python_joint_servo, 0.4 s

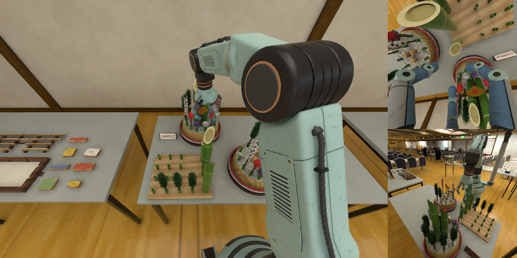R joints -9 27 79 -8 73 -17, 531 56 368, -6 -13 -99, 87 47 -12, 61, tips 0 -39 147, 33 19 146, -33 19 147. Torso joints 305. Base. Camera 49 197 817, 67 -11 -73, -16 -99 0
arm.servo_j([-0.163, 0.470, 1.379, -0.139, 1.282, -0.290])
arm.gripper.move(0.061)
arm.move_thumb(0.000, -0.039, 0.147)
arm.move_index(0.033, 0.019, 0.146)
arm.move_middle(-0.033, 0.019, 0.147)
torso.move(0.305)
base.move(0.000, 0.000, 0.000)

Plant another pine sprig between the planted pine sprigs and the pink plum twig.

arm.servo_j([-0.339, 0.471, 1.430, -0.120, 1.260, -0.051])
arm.move_index(0.034, 0.020, 0.146)
